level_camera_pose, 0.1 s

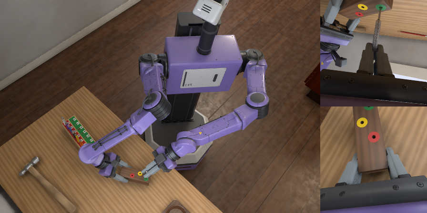R -74 1256 391, 69 70 -16, -22 0 -97, 49. L 13 1147 362, -73 52 -44, 52 0 -86, 9. Camera 1280, 5 86 51, 100 -6 0
R481814348569570484478500403049 L503787341427552456552500414009

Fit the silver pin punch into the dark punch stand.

R481814348569570484478500403039 L503783341427552456552500414000
